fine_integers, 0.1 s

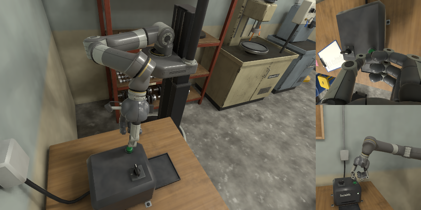R 401 539 191, 21 32 -93, -10 -93 -34, 0, tips 0 0 176, 30 14 132, 0 14 132, -30 14 132. Camera 499 904 715, -35 -67 -66, -92 39 9
40085,53882,19057,-27849,1975,-2671,0,0,-30,17592,3034,1447,13219,0,1450,13222,-3034,1447,13219

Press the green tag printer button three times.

40509,53828,18736,-27848,1981,-2673,0,0,-23,17597,3034,1456,13209,0,1471,13242,-3034,1456,13209
